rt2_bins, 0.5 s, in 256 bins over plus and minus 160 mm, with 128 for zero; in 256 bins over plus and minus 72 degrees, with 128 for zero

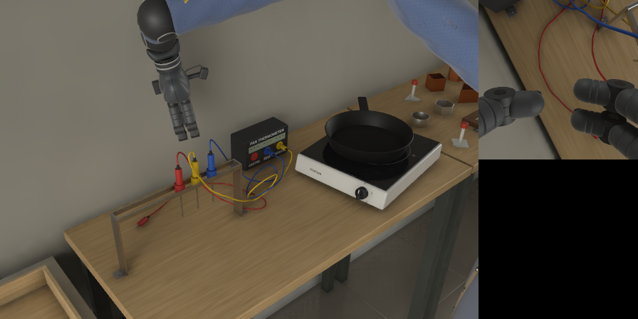R 885 -70 1079, -8 -18 -98, -69 72 -8, 24, tips 0 -24 159, 15 22 160, -15 23 160. Base. Camera 127 800 1727, 48 -69 -54, -83 -56 -1

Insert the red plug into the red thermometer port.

0 152 204 86 139 128 164 214 128 128 128 128 128 128 128 128 128 128 128 128
